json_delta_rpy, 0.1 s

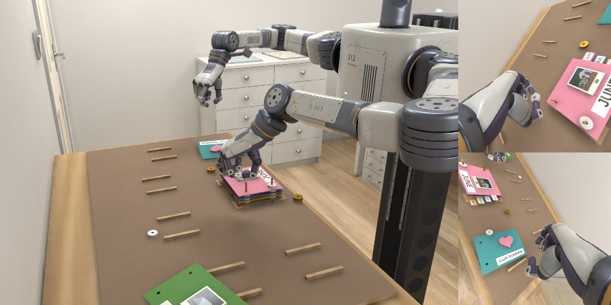R 440 -349 148, 1 0 -100, 83 56 1, 19, tips 17 23 107, 17 71 107, 6 43 74, -10 40 66, -22 39 59. L 508 71 88, 1 0 -100, -87 49 -1, 7, tips 18 -31 106, 18 -62 108, 6 -44 64, -10 -42 57, -22 -41 53. Base. Camera 815 876 518, -31 -87 -39, -94 34 -2

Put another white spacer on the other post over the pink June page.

{"left": {"position": {"x": -8.1, "y": -4.7, "z": -3.4}, "grip": 0.00}}
